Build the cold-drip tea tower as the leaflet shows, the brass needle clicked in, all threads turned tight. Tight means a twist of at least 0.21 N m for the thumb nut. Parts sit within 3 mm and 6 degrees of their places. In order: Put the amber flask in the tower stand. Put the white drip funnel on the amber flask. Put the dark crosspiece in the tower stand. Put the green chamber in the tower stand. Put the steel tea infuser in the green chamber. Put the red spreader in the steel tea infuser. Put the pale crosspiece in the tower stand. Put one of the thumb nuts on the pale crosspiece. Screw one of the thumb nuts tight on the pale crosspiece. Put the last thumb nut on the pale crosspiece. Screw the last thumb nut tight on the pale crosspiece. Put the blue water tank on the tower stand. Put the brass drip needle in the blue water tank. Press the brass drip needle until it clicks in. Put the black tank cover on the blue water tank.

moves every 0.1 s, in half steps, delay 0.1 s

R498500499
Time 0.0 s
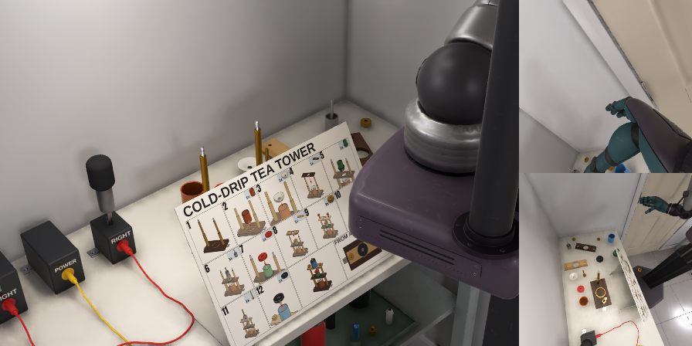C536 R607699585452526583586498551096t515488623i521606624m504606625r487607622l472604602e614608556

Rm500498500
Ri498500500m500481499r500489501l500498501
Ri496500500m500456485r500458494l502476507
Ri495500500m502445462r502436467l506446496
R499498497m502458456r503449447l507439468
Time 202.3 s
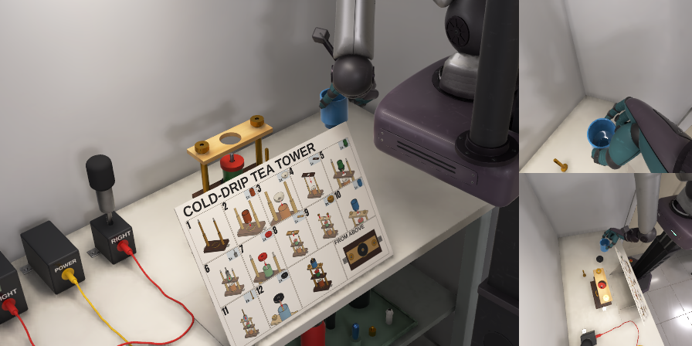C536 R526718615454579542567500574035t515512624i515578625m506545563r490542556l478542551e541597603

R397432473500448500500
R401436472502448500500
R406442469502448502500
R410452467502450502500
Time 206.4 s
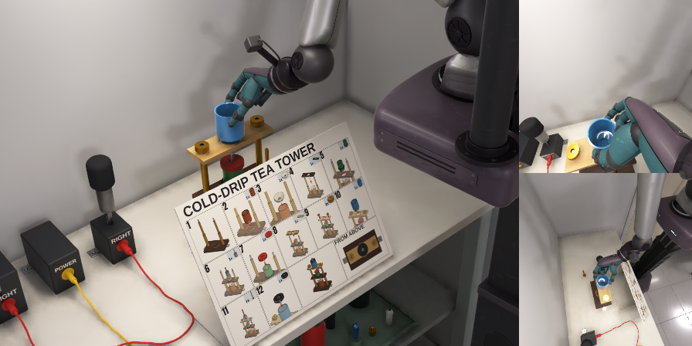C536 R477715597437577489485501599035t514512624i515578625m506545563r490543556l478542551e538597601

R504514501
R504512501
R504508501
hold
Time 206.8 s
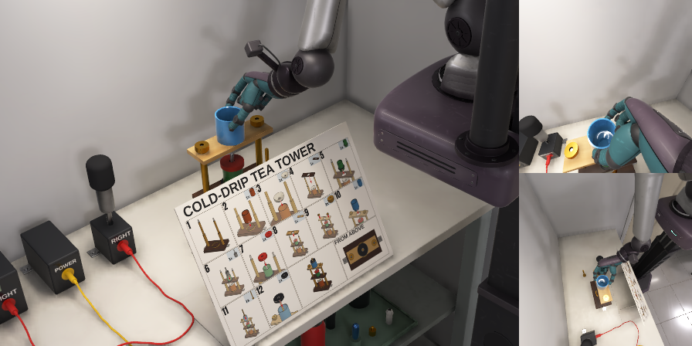C536 R477718597437577489484501599035t514512624i515578625m506545563r490543556l478542551e537599602

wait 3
Rt501509499i501491499
Rt499500500i499500500
Rt500498500i500502500
R502500500t500496500i500504500
Rt500493500i500508500m500499503r500499502l500499501
Ri500508500m500499507r500500504l501498505
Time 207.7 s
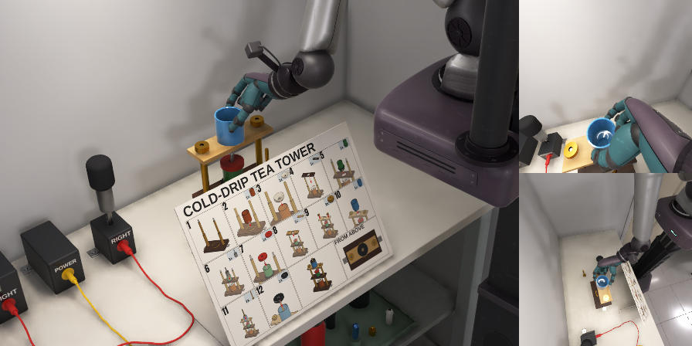C536 R477718597437577489485501599040t515508624i515582625m506545563r490543556l478542551e537600602

Rt500498500i500505500m500498507r500499504l500499503
Ri500501500m500499507r500497504l501499506
Rt500502500m500500505r500498504l500499504
Rr500499505
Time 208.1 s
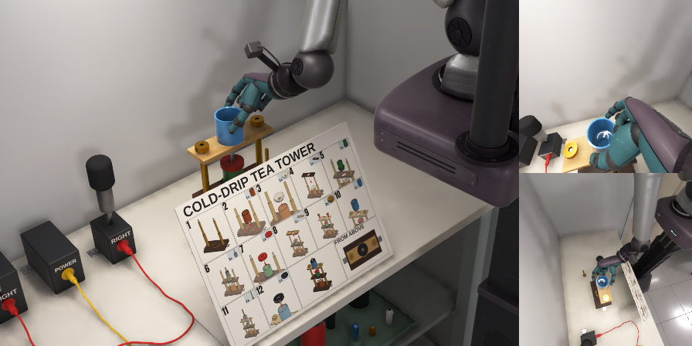C536 R477718597437577489485501599046t515505624i515588625m506543571r490541561l478540556e537599602

R502490500l500499502
R504474499m500500501r500500502
R506460501500498500500r500500501
R509456506500496498500
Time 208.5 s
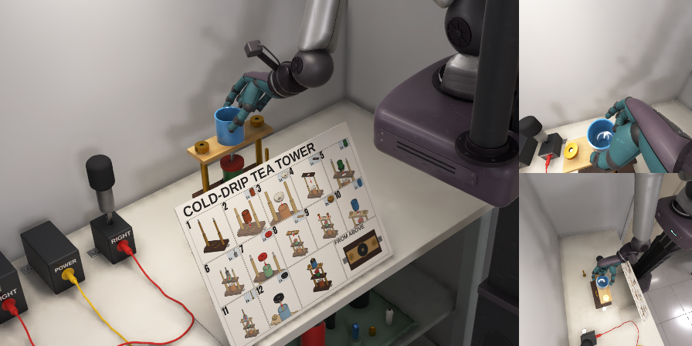C536 R477716597437577489485501599045t515506624i515588625m506543574r490540565l478539559e539597601

R516466513501492494500
R525480521502486490500
R535496533503478484500
R545510543506472481500
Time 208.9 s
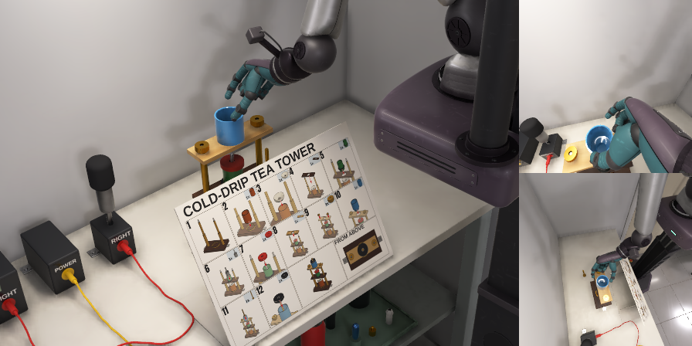C536 R479711599440579487480501598045t515506624i515588625m506543574r490540566l478539559e544590599

R551520552506466479500
R554528559508462477500
R554536563511460476500
R553542565513458474500
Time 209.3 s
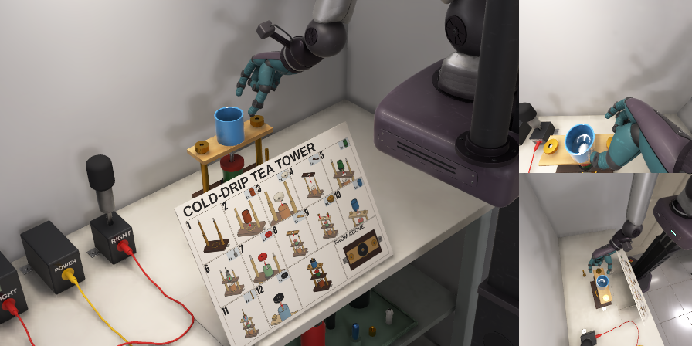C536 R487715607453586480462501593045t515506624i515588625m506543574r490540566l478539559e553589603

R547548566515458474500
R537554564515458474500
R525560562516460477500
R512566559518460477500
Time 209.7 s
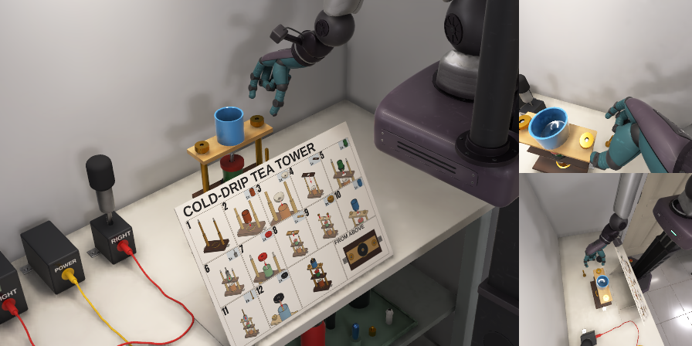C536 R494723617470593478442501582045t515506624i515588625m506543574r490540566l478539559e557594608

R502574557520460479500
R496578554522458480500
R492582553524460480500
R491584551526460482500
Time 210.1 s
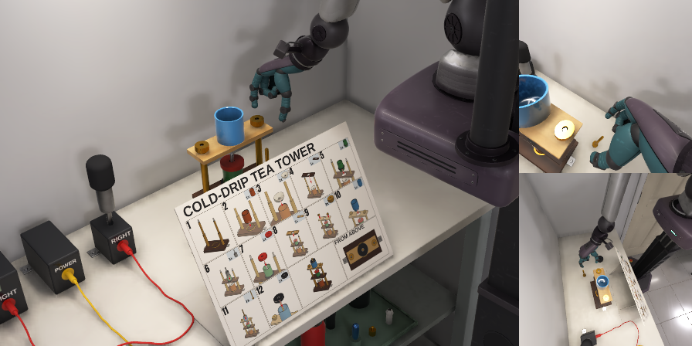C536 R495735627486598483426501567045t515506624i515588625m506543574r490540566l478539559e554604614

R489584549525462484500
R490582543523466486500
R492576535520472489500
R496568524516480493500
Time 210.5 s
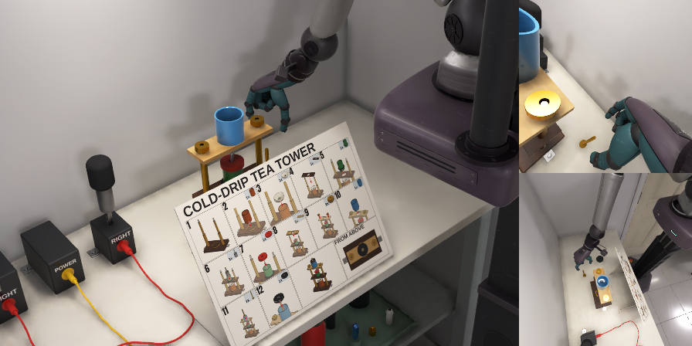C536 R493748635497600494413500550045t515506624i515588625m506543574r490540566l478539559e548615617

R497552514
R499532506
hold
R502504500502500500500
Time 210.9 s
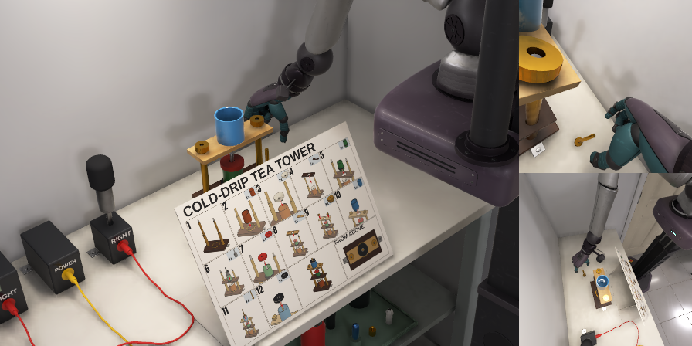C536 R493757638500600499410500544045t515506624i515588625m506543574r490540566l478539559e545621618

hold
hold
hold
hold
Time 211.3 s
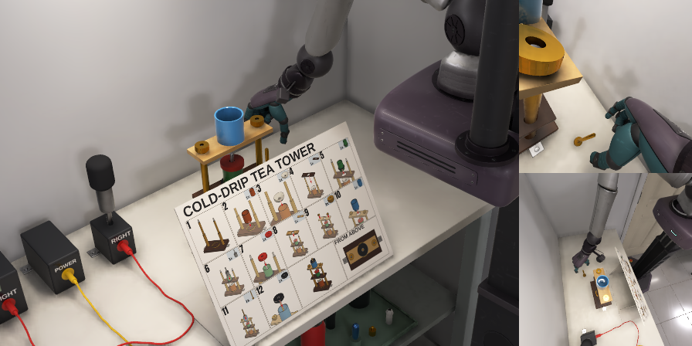C536 R493757638500600500410500544045t515506624i515588625m506543574r490540566l478539559e545622618

hold
hold
R500498498
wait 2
R500510498t500512500i500488500
R499524496
R499540496t500511500i500488500
R500546498t500509500i500488500
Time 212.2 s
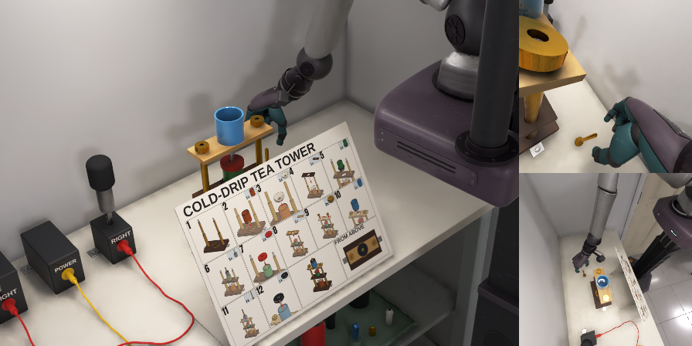C536 R493760637500600500410500544028t515517624i515576625m506543574r490540566l478539559e544624618

R502544500t500508500i500489500
R502536498t500509500i500495500
R502524498t500499500i500498500
Rt501503499i501494499m500500498r500500499l501500499
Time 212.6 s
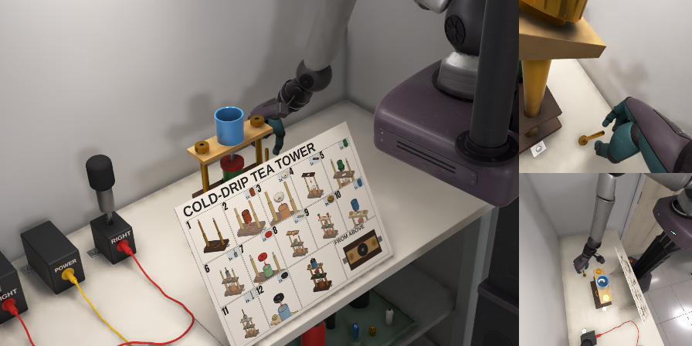C536 R493766637500600500410500544016t515525625i515567626m506543574r490540566l478539559e543630619

Rt500504500i500497500m499500500r500500501l501500500
Rt500505499i500497499r499500500
Rt500504499i500498499m500500498r500500498l500501498
Rt501500500i500499500m500500501r500500501l500500501
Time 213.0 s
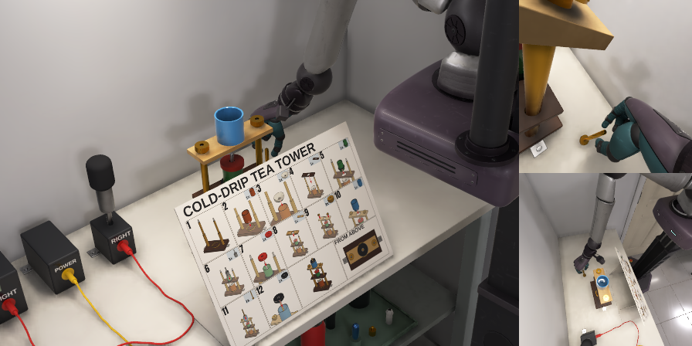C536 R493767637500600500410500544009t515529624i516563625m506543573r490540565l479539559e542631619

Rt500502500i500497500m500500499r500500499l500500499
Ri500498500m500500498r500501498l500500499
Rt500498500i500502500m500500501r500500501l500500501
Rt500499501i499504501
Rr500500502
hold
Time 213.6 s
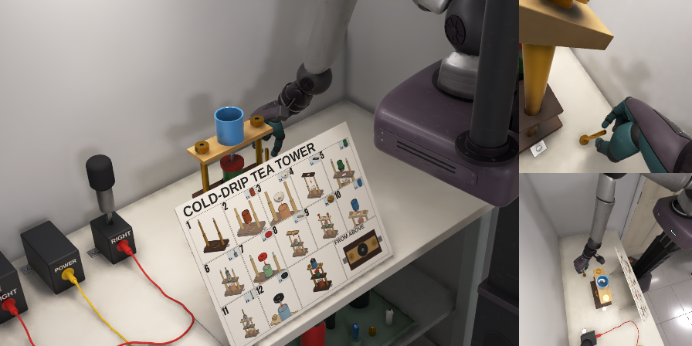C536 R493767637500600500410500544011t515528625i515565626m506543574r490540566l478539560e542631619

Rt500506500i500494500
R502500500t500506500
Rt500506500i501493500
Rt500505500i501493500
Rt500505500i501494500
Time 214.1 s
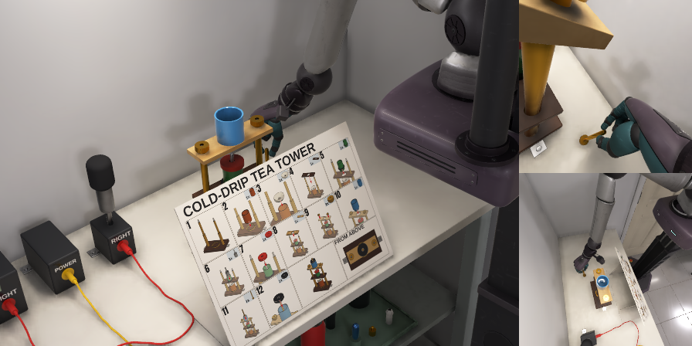C536 R493767637500600500410500544001t515535625i516558626m506543574r490540566l478539560e543631619

Rt500505500i501494500
Rt500504498i501495498l500500499
Rt501508497i501491497m500500497r500500497l501500497
hold
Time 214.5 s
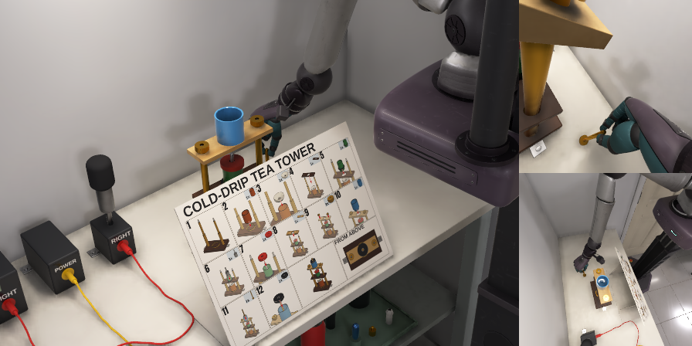C536 R493767637500600500410500544000t515536625i516556626m506543574r490541566l478539559e543631619

Rt501510497i501490497m500500497r500500497
Rm500500497r500500497l501500497
hold
Rm500500497r500500497
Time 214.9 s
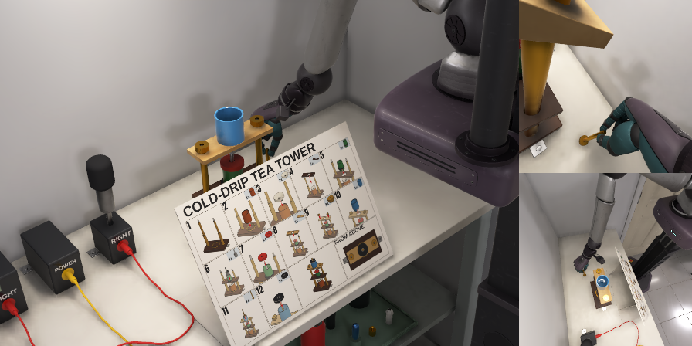C536 R493767637500600500410500544000t515536625i516555626m506543570r490540562l479539556e543631619

Rm500500497r500500497l500501498
hold
Rm500500497r500501498
hold
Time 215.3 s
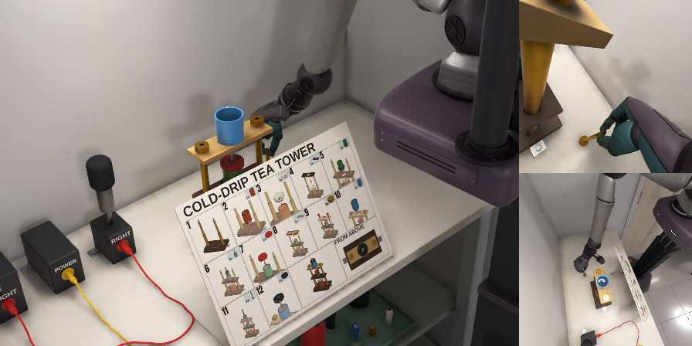C536 R493767637500600500410500544000t515536625i516555626m506543566r490541559l479540553e543631619

Rm500501498l500501499
hold
Rr499501499
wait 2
R502482498
R500462498
R499436496500498500500
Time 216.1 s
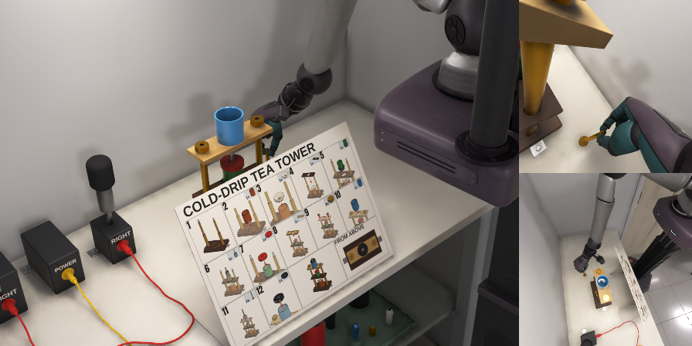C536 R493766637500600500410500544000t515536625i516555626m506544564r490542557l479541552e543629619

R496416491
R489394484502498500500
R482380476502498500500
R473368469502496502500
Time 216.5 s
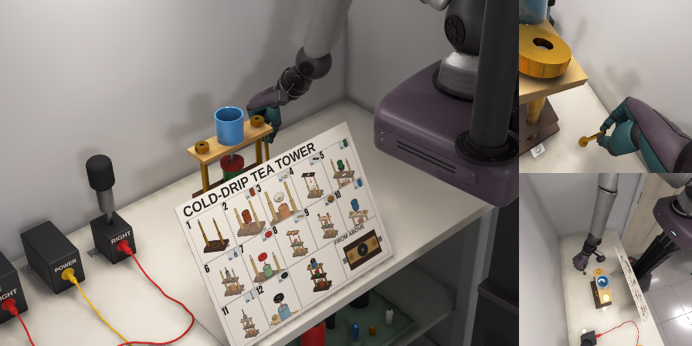C536 R492753636500600501410499543000t515536625i516555626m506544564r490542557l479541552e544616615

R470364464
R469362460502496502500
R469362458502496500500
R469362456502496500500
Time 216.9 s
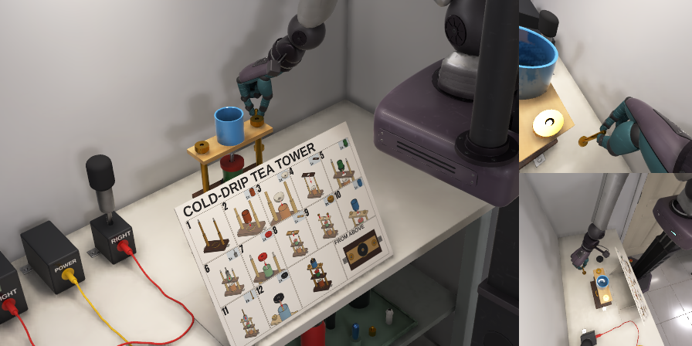C536 R487732631499600502409498542000t515536625i516555626m506544564r490542557l479541552e546597606

R470362454502496502500
R472364452502496502500
R473366446
R476370441500496500500
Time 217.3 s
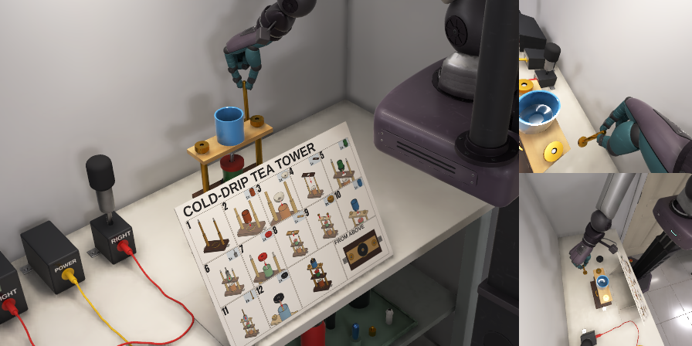C536 R482710624498600503408497540000t515536625i516555626m506544564r490542557l479541552e551582594

R480376431500496500500
R485390426498494500500
R487408424
R490434421498496500500
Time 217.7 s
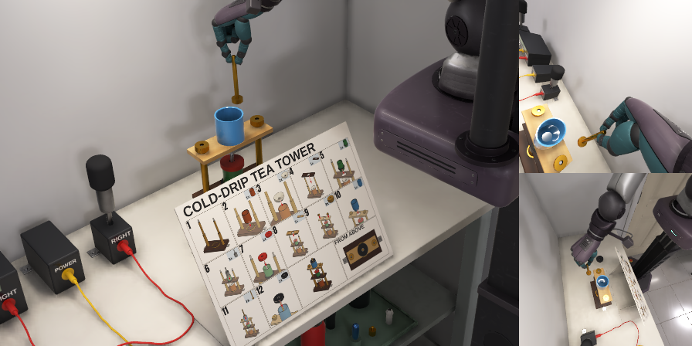C536 R478691613497600503407497538000t515536625i516555626m506544564r490542557l479541552e558571582

R488454419
R490476423498498500500
R492492433496498499500
R496516455
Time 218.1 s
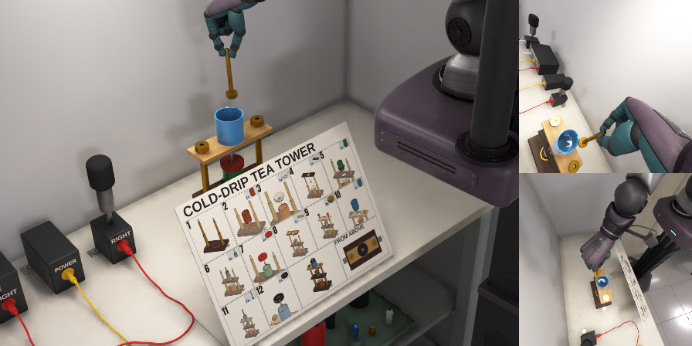C536 R476684601498600502407497536000t515536625i516555626m506544564r490542557l479541552e558566571

R499536473
R502558488
R503572494
R502570498
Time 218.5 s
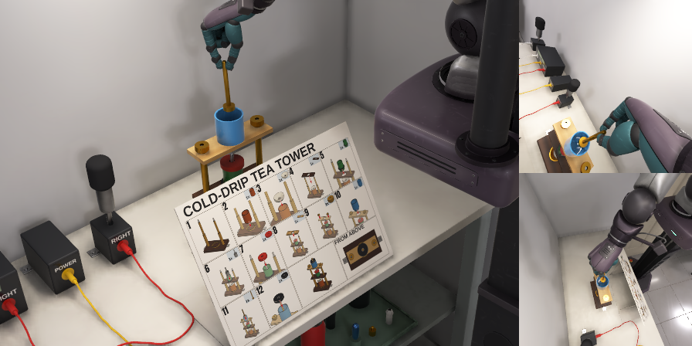C536 R475690597498600500407498536000t515536625i516555626m506544564r490542557l479541552e551569571

R504558499
R504540499
R504526499
hold
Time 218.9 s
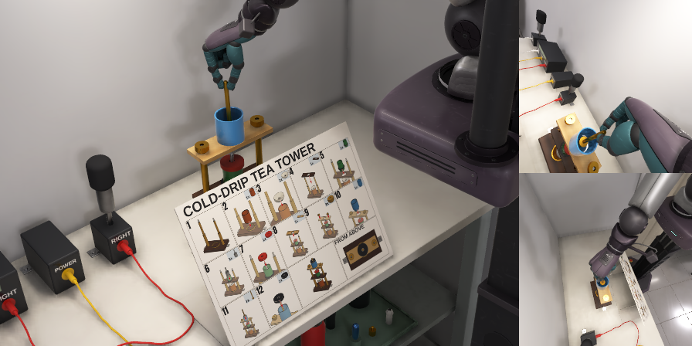C536 R475700596498600500407498536000t515536625i516555626m506544564r490542557l479541552e544572572

R504506501
hold
hold
Rt502510498
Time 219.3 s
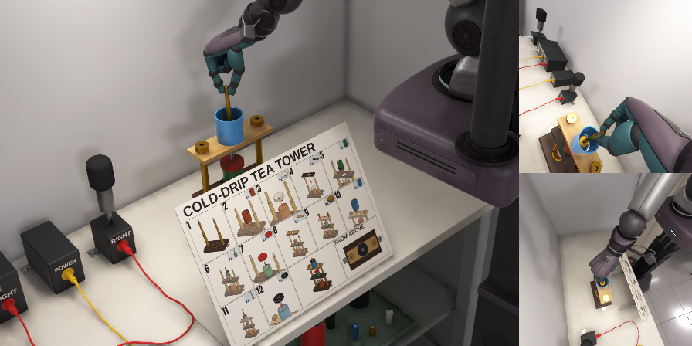C536 R475701596498600501407498536000t515536625i516555626m506544564r490542557l479541552e543573573

hold
hold
hold
hold
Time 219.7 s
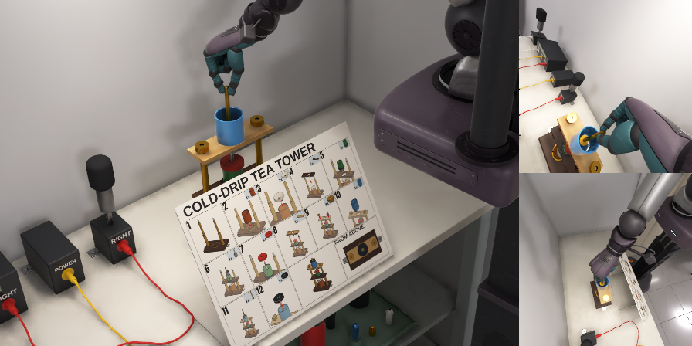C536 R475701596498600501407498536000t516536625i516555626m506544564r490542557l479541552e543573573

hold
hold
R504498501
hold
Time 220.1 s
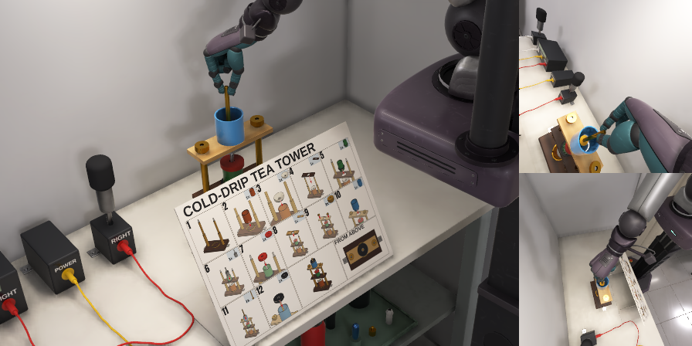C536 R475701596498600501407498536000t516536625i516555626m506544564r490542557l479541552e543573573

hold
hold
hold
R502502500
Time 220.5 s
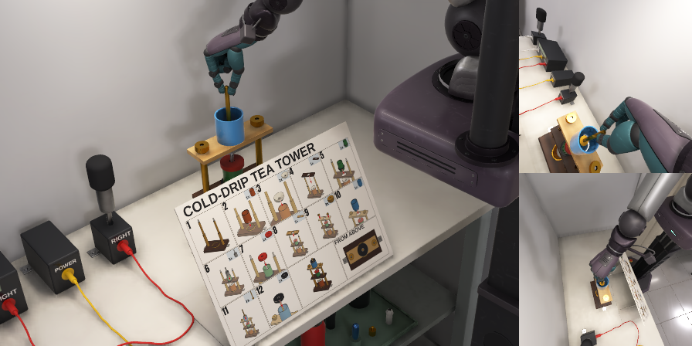C536 R476701597498600501407498536000t516536625i516555626m506544564r490542557l479541552e543573573

R504508501498500500500
R504512501
R504512501
R504512501
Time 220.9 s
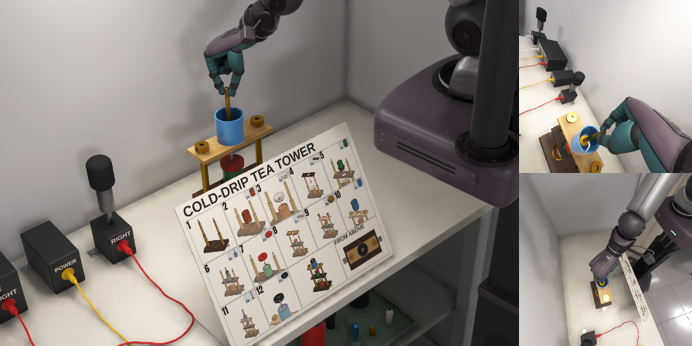C536 R476703597498600500407498536000t516536625i516555626m506544564r490542557l479541552e542574574

R502512500
R502512500
R502512498
R504512499
